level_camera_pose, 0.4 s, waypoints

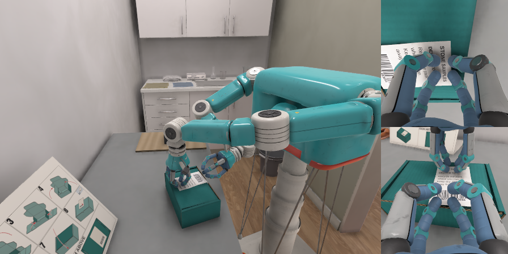R 54 469 653, -85 21 -48, -20 72 67, 16, tips 0 -14 123, 15 0 123, 0 15 123, -15 0 123. L -53 487 613, -1 100 0, -41 -1 -91, 18, tips 0 16 123, 16 0 123, 0 -16 123, -15 0 122. Base. Camera 1374, -1 40 92, 100 1 0
R513617413415521452480572567016t500500500i500500500m500500500r500500500 L487622403499600500459499409018t500500500i500500500m500500500r500500500 B500500500

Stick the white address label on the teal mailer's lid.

R512616415415521452480572567026t500491500i509500500m500508500r492500500 L487624403500600500459500409029t500508503i504500502m500498502r491500504
